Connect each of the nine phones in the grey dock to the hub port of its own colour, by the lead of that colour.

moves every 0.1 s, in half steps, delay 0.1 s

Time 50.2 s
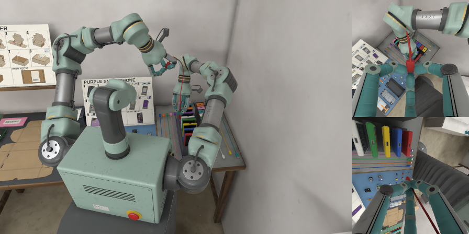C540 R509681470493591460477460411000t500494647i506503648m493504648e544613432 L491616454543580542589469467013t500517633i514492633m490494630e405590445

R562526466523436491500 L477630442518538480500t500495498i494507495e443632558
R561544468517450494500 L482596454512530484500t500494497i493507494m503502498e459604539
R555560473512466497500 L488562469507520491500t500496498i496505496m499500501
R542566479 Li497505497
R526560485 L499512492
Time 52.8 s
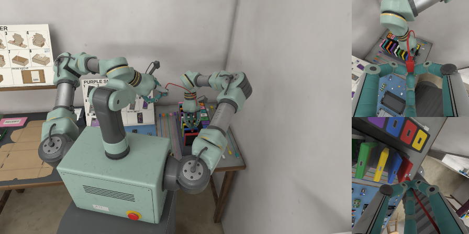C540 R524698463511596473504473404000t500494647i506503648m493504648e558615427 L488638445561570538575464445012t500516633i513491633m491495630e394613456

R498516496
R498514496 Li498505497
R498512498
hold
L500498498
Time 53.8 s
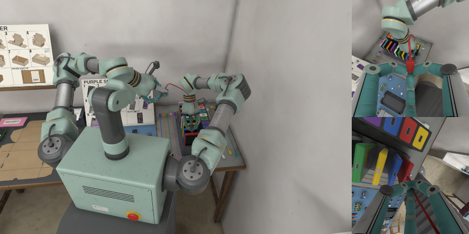C540 R524701463511596473501473404000t500495646i506504648m494505648e557617427 L488637445561570538575464445012t500516633i514492633m491495630e394613456

R506526499
R506526499
R506524499500500500500
hold
R506518497
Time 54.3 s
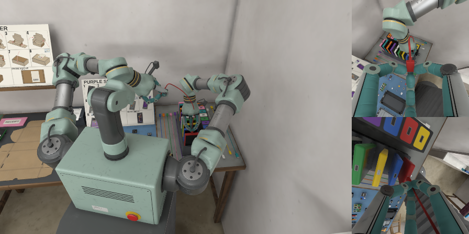C540 R524702464511596473501473404000t500496646i507504648m495505648e557618428 L488637445561570538575464445012t500516633i514492633m491495630e394614456

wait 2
R504514498
R504508498
R501504496t500502498i491494494m508493494
R500498496t500493500i500500497m498499497
Rt500487501i507504499m491503499
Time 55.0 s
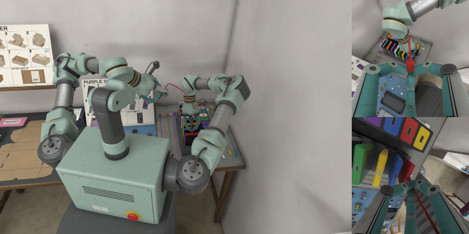C540 R524702464511596473501473404000t500495645i507504648m494505647e557618428 L488637445561570538575464445012t500516633i514492633m491495630e394614456

Rt500487502i508505500m490504500
R498494496i508505500m491505500
R498490496t500497500i504503500m496502500
R498480498i501501500m499501500
R500464502t500497500i503502501m497502501
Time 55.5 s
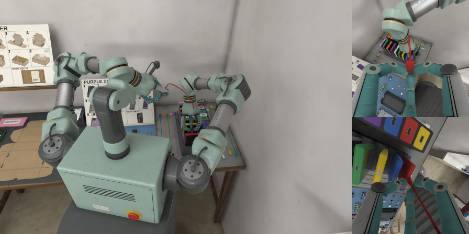C540 R524702463511596473501473404020t500482647i516509646m484509646e557618428 L488637445561570538575464445012t500516633i514492633m491495630e394613456

R502440516i503501500
R504418530t500498500i501501500m499501500
R501396538502492504500 L500498498
R495384537503482508500
R480372519506462517500 L498496496502500498500
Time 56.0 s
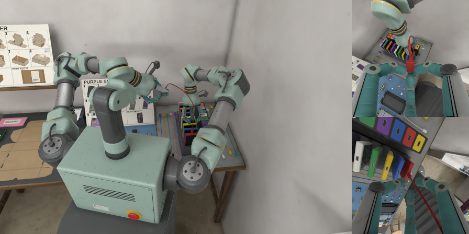C540 R524689468511596474503473404025t500480647i517510647m483510647e555612427 L488637445561570538575464445012t500516633i514492633m491495630e394613456

R465366496507444525500 L497492494
R454362473510428533500 L495488493503500496500
R447360460513418537500 L493482491503500494500
R444360455513412539500 L491480491505500493500
R444360453513410541500 L489478491505500493500
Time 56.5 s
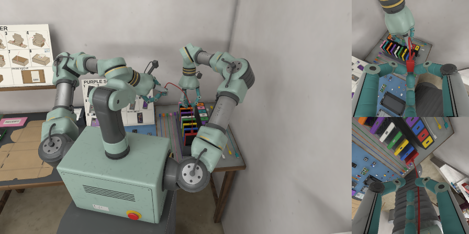C540 R517663467502598482545483412025t500480646i517510647m483510646e555599420 L488636445563568539575463444012t500516633i514492633m491495630e393613455

R444360453513408541500 L487478492505500491500
R444360453513410541500 L487476492505500491500
R442360453513410541500 L489478491505500491500
R442360453513410541500 L491480493
R442362453513408541500 L493486495503500496500
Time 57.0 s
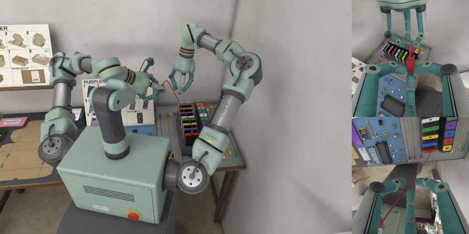C540 R505637459484598487588508453025t500480646i517510647m483510646e557589411 L485632444566563541573461443012t500516633i514492633m491495630e390612455

R442362455513408541500 Lt500495497m501500500
R442362455513408541500 Lt500496497i497505498m500499500
R444368457513412541500
R451396462513422537500
R460436469510436529500 L500498496t500496497i496506497
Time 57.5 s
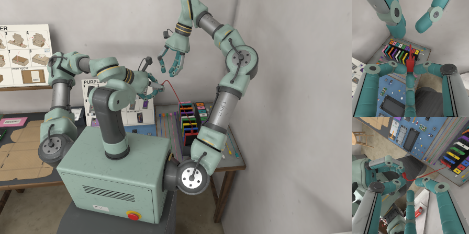C540 R494611450468593480593535512025t500480646i517510647m483510646e552582408 L485631443567562542572461443012t500516633i514491633m492495630e389612454

R475492479506456519500 Lt500495497i495506496m501501499
R491536489 Li494507495
R501556494e530532514
R506552497e528526511 Lt500497498i497505497m499500501
R503532496500498502500
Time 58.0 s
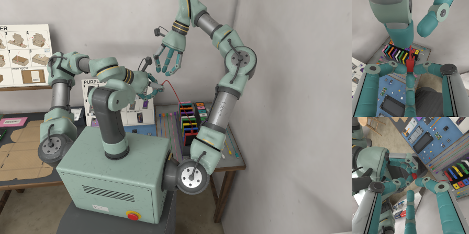C540 R490611447463590475583543535025t500480646i517510647m483510646e551584410 L485631443567562542572461443011t500516633i514491633m492495629e389612454

hold
hold
R498500496
Lt500496498i495506496
Lt500496497i494506495m501500499
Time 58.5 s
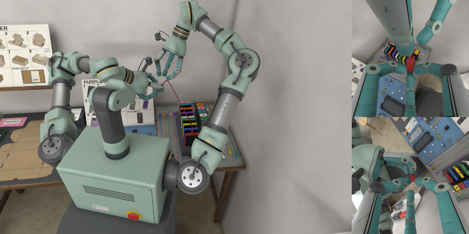C540 R491614447463589475583544535025t500480646i517510647m483510646e554585410 L485631443567562542572461443012t500516633i514491633m492495630e389612454

Lt500495497m501501499
Lt500497498i497505497m499499501
hold
hold
hold
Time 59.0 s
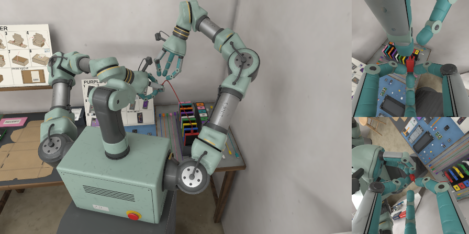C540 R491614447463589475583544535025t500480646i517510647m483510646e554585410 L485631443567562542572461443012t500516633i514491633m491495630e389612454

Lt500496497i496506496m501500499
R500502496498502502500t500505500i496497500m504497500 Lt500495497i494506495m502501498
R500508496497502506500
R499520494491504511500t500505500i496497500m504497500 Lt500497498i497505497m499500501
R501532494486506518500t500503499i496497498m504498498
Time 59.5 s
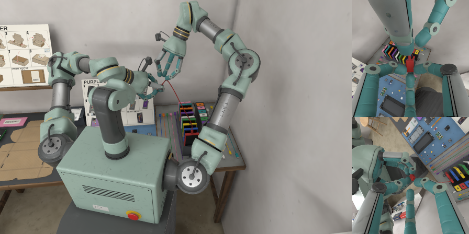C540 R490615447461589474582546534017t500484647i514508647m486508647e554586410 L485631443567562542572461443011t500516633i513491633m493495628e389612454

R501540494483508524500t500501500i499499500m501500500
R501542494483508526500 Lt500496498
R501536492485506522500 Li496506496m501500499
R499524492490504515500 Lt500495497i495507496m502501499
R499512494 Lt500497498i498505498m500499500
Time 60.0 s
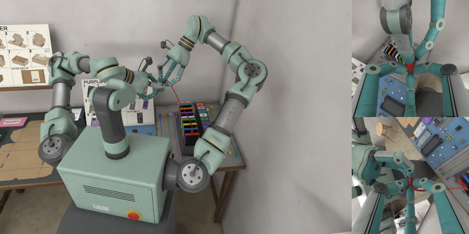C540 R490622447448579468576560525014t500485646i513507647m487508647e562596413 L485631443567562542572461443012t500516633i513491633m492495629e389612454

Lt500496498m498499501
hold
hold
Rt500505500i495498500m504497500
hold
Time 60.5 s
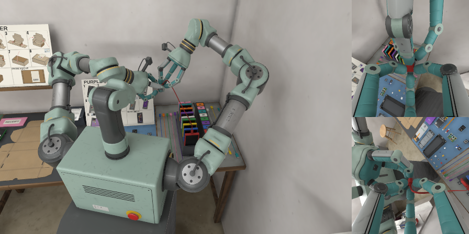C540 R490623446446577467574562524014t500485646i513507647m487508647e565598413 L485631443567562542572461443013t500516633i514491633m491494630e389612454

Rt500505500i495497500m504497500
R498498496t500505500i495497500m505497500
Rt500505500i495497500m505498500
Rt500505500i494496500m505497500
Rt500506499i499498498m502499499 Li497505497
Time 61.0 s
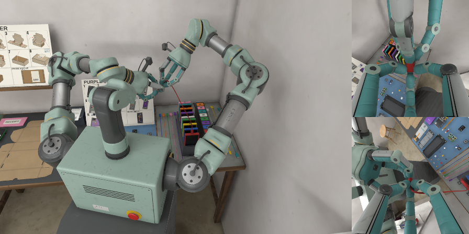C540 R490623446446577467575562524002t500492648i508505648m492504648e564598413 L485631443567562542572461443013t500516633i514491633m490494630e389612454

Rt500508499
Rt500505497i493495496m506497497
Rt500507496i487492494m510494495 Lt500497498
Rt500509494i484490492m513491492 Lt500496497i496506496m501501500
Ri484491491m514492492 Li497505497
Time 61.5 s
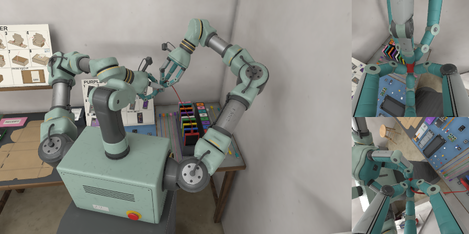C540 R490623446446577467575562524000t500493648i508504648m492504648e564598413 L485631443567562542572461443013t500516633i514492633m490494630e389612454

Rt500511493i483491490m515492491 Li496506496
Li497505497m500499500
Li496506497m500499500
Rt500511494 Lt500495497m501500500
Lt500494496i494507496
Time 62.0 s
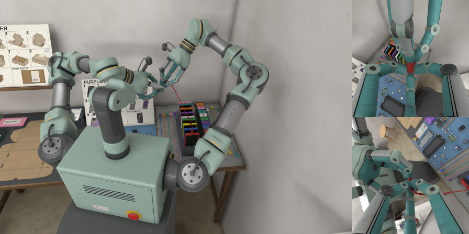C540 R490623446446577467575562524000t500494647i508503648m493504648e564598413 L485631443567562542572461443012t500516633i514492632m492495629e389612454

Li493507495m502501499
Lt500493495i493508495m502501499
L500498498t500495497i495505497m501501500
Lt500499500i499501500m499500501
Lt500501500i501499500m498499500
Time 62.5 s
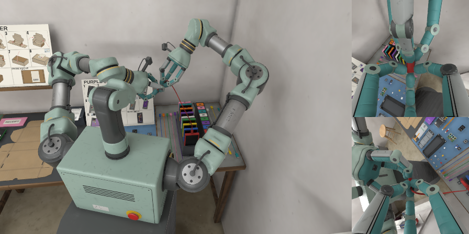C540 R490623446446578467575562524000t500494647i508503648m493504648e564598413 L485631443567562542572461443011t500516634i514492632m493496629e389612454

Lt500503500i503499500m497498501
Lt500504500i503498500m496497501
Lt500503500i502499500
hold
Lm498498501
hold
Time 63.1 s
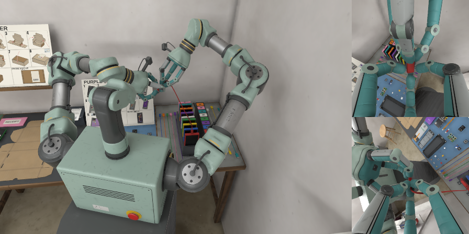C540 R490623446446577467575562524000t500494647i507503648m493504648e564598413 L485631443567562542572461443018t500520634i516490632m489494629e389612454

hold
hold
Rt500508496i487493493m511494494
R502494498
R506488501
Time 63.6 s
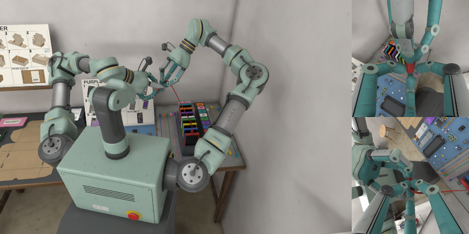C540 R490623446446577467575562524000t500493647i507503648m493504648e564598413 L485631443567562542572461443019t500520634i516490632m488493629e389612454

R515480506498502500500
R528472513498508498500 L498500498498498500500
R541478519495518493500 L496510497494492503500m497498501
R556500525492538485500 L488528498485482506500t500499499m497498502
R564530526489558479500 L482548498475470511500m497498502
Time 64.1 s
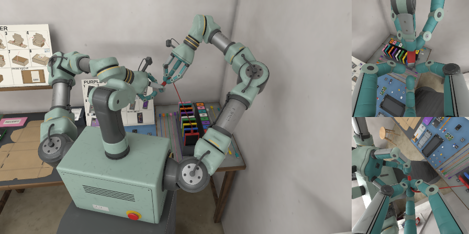C540 R495620449446578468577561519000t500493647i507503649m493504648e564597413 L485632443566563542573460445020t500521634i516490632m487492630e389612454

R572556527485574474500e550510463 L474568501466456516500m498499502
R574572527482584470500e551512459 L468584504458448521500
R574580529482588468500t500509495i487493492m512493493 L466592504455442524500m499500501
R574582529482590468500t500510495i486493491m513492492 L462596505451440524500m499500501
R572584529482590468500t500511494i484492490m514492491 L460596505451440524500
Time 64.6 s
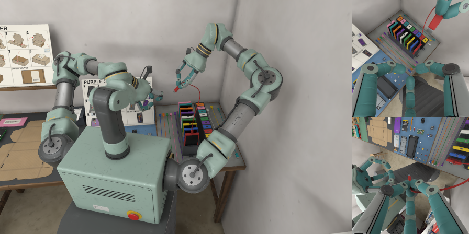C540 R509632455449585486584546472000t500493647i507503648m493504648e573598406 L479647444545579541589460479022t500520633i516490632m485491632e393612455

R570584531482590468500 L460596505451440524500
R570584531482592468500 L460596505453440524500
R570582531482592468500 L461596507453440524500
R570582531482592468500e500500500 L461598507453440524500
R570582531482590466500 L461596507452442522500
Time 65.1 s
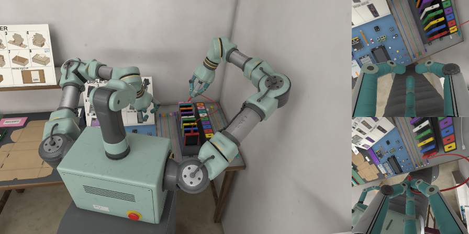C540 R523649463465594502559523422000t500493647i507503648m493504648e579601401 L471666445517595524593476528022t500520633i516490632m484491633e398620458

R568582532482590466500 L465588506456446522500
R568582532482590466500 L468572506464456517500
R568584532482592468500 L476550503475470513500
R568584532482590468500 L486528500487482508500
R564588530484584470500
